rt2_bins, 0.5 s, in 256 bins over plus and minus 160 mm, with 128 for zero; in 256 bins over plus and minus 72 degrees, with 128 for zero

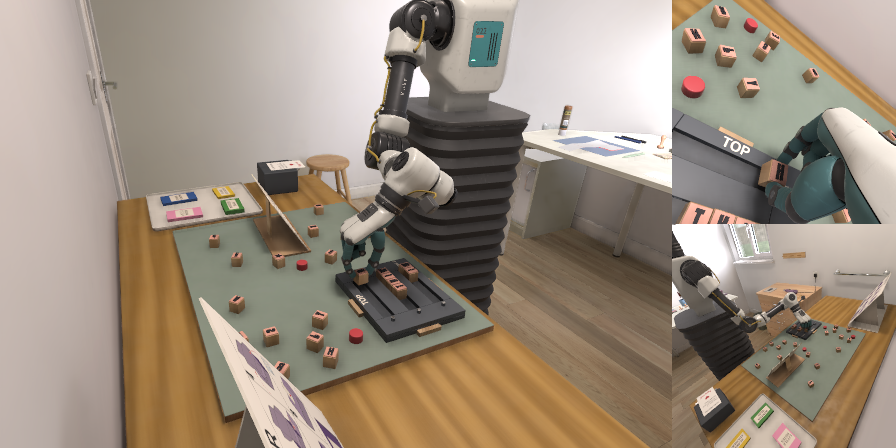R 433 -445 67, 0 0 -100, 4 -100 0, 9, tips 16 31 124, 16 65 125, 7 45 63, -10 42 57, -22 41 51. Base. Camera 1138 -700 534, -86 25 -44, 27 96 2

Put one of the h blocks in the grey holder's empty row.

0 124 128 123 125 128 122 255 128 128 128 128 127 128 128 128 128 128 129 127 128 129 128 128 128 128
